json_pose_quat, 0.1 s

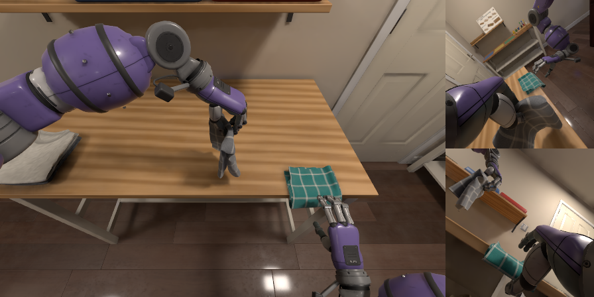R 336 -273 804, 86 1 -50, 50 0 86, 75, tips 15 2 124, 21 92 125, 4 92 125, -12 92 122. L 468 -11 992, 0 0 -100, 1 100 0, 0, tips 14 -41 123, 16 -56 126, 3 -53 124, -12 -49 121. Base. Head 0 52. Camera 158 0 1319, 62 0 -78, 0 -100 0
{"right": {"position": [0.336, -0.273, 0.804], "rotation": [0.351, 0.611, 0.615, 0.353], "gripper": 0.075, "thumb": [0.015, 0.002, 0.124], "index": [0.021, 0.092, 0.125], "middle": [0.004, 0.092, 0.125], "ring": [-0.012, 0.092, 0.122]}, "left": {"position": [0.468, -0.011, 0.992], "rotation": [0.000, -0.003, -1.000, 0.002], "gripper": 0.000, "thumb": [0.014, -0.041, 0.123], "index": [0.016, -0.056, 0.126], "middle": [0.003, -0.053, 0.124], "ring": [-0.012, -0.049, 0.121]}, "base": [0.000, 0.000, 0.000], "head": [0.001, 0.899]}

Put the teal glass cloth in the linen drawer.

{"right": {"position": [0.349, -0.273, 0.789], "rotation": [0.352, 0.611, 0.615, 0.353], "ring": [-0.012, 0.093, 0.122]}, "left": {"position": [0.468, -0.012, 0.992], "thumb": [0.018, -0.065, 0.112], "index": [0.019, -0.038, 0.118], "middle": [0.004, -0.048, 0.121]}}
